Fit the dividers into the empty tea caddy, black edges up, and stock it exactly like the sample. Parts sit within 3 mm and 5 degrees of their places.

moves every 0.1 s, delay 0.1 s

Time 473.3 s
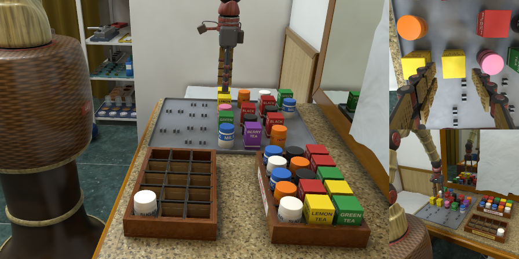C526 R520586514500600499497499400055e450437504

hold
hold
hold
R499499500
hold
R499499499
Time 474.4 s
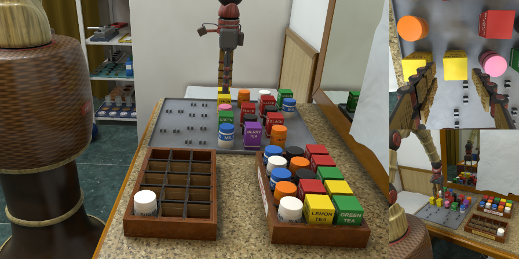C526 R520586514500600500497500400055e450438504

R498510497
R499515498
R500516499500500499485
R499513499
R498508499
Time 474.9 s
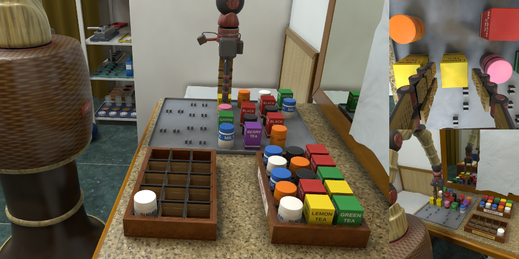C526 R520594514500600500497500400055e453442505

R498502499
hold
R499498499
hold
hold
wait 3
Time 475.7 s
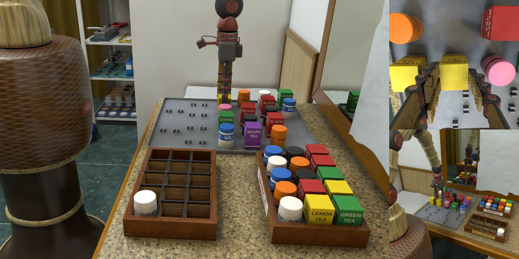C526 R520596514501600500497500400041e454443505

R499497499
hold
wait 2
R499490499
R498479499
R498463497
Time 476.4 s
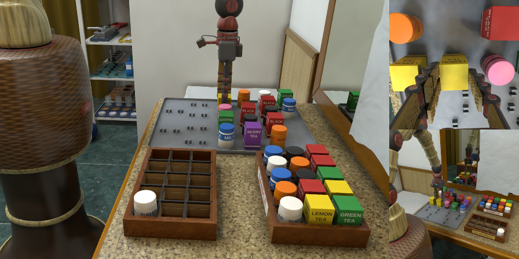C526 R520594513500600500497500400041e453442504

R497454492
R494455481
R490466469
R488479457
R487490449
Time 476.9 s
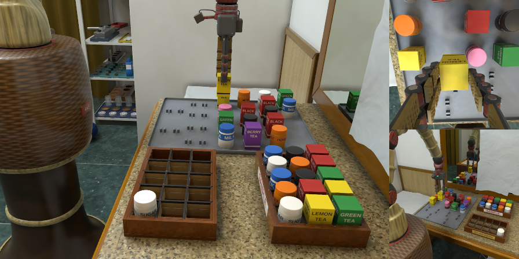C526 R518574506501600500497500400041e443429499

R485497446
R486498445
R485499445
R485499446
R484499446
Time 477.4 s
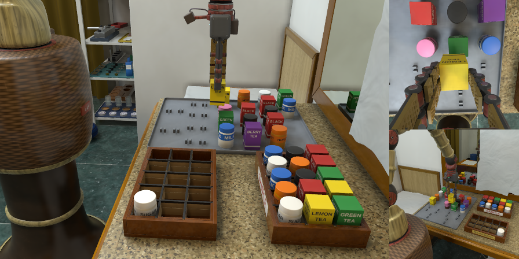C526 R510572474501600501497501400041e438425482

R484499446
R485499445
R485499445
R485499446
R485499446
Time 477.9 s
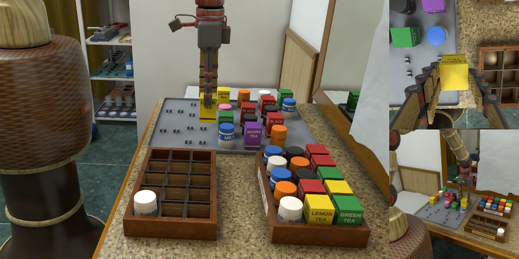C526 R503572448501600501497501400041e435425471

R486498446
R486498446
R485499447
R485499447
R486498446
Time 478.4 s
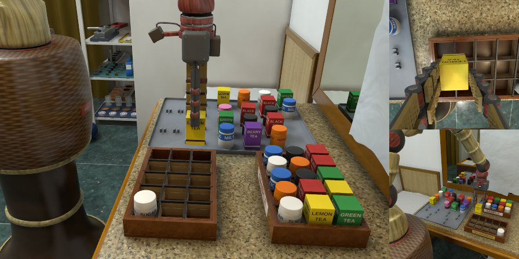C526 R495572415501600501497501400041e431429453

R486498447
R486499447
R486499449
R488501456
R490503465
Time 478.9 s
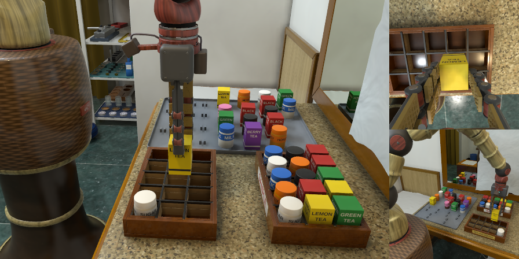C526 R489572389500600501497501400041e429433441

R494504478
R497504489
R498502497
hold
R499498501
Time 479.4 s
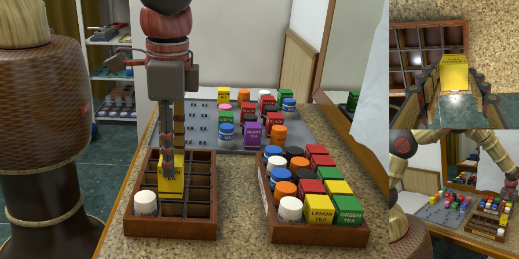C526 R486575378500600501497501400041e428438435

hold
hold
hold
R500498502
R500498503
hold
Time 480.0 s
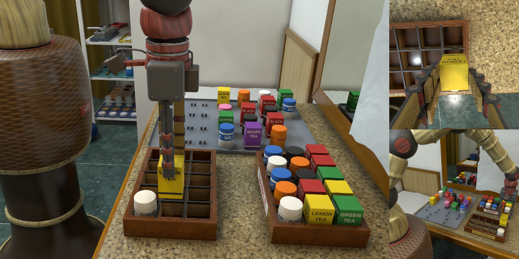C526 R486575378500600500497500400041e429438435

hold
hold
R499506501
R498515501500500501500
R498524501
R500527500
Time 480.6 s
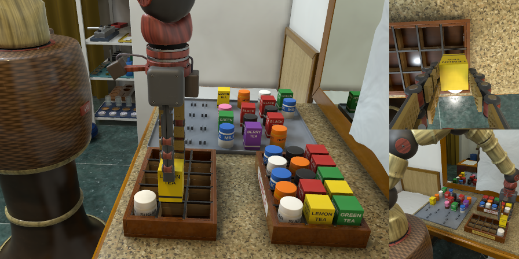C526 R486580378499600500497500400041e431441433

R499527501
R498523502
R498516502
R499509501
R500503500
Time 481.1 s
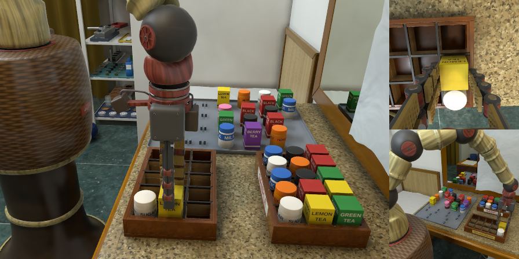C526 R486593378499600501497501400041e433448430

hold
hold
R499498501500500500514
hold
hold
hold
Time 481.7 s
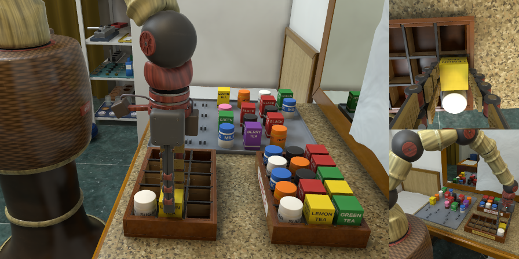C526 R486594378499600501497501400041e434449430

hold
hold
hold
hold
R499491501
R499483502
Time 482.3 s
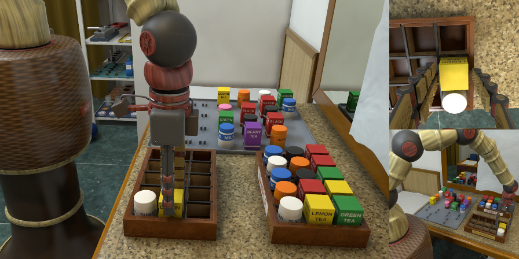C526 R486594378499600501497501400055e434449430

R501476506
R503474513
R508479527
R513485541
R516492551
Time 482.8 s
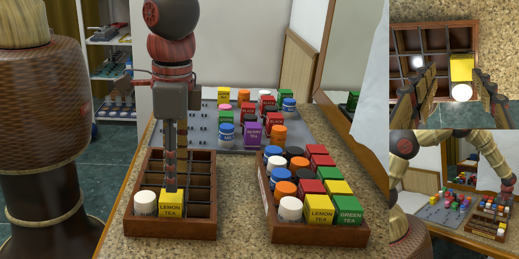C526 R488584383500600500497500400055e432441436

R517495552
R516498553
R516499552
R516499552
R517498553
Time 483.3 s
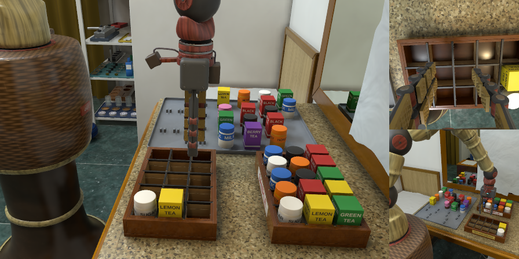C526 R497582411499600500497500400055e436435451

R517498553501500499500
R517498553
R516499553
R517499552
R518498552
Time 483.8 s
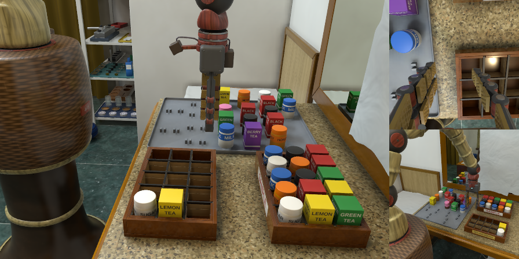C526 R506582440500600500497500400055e441433465

R517498552
R517498551
R516499549
R514502543
R511505534
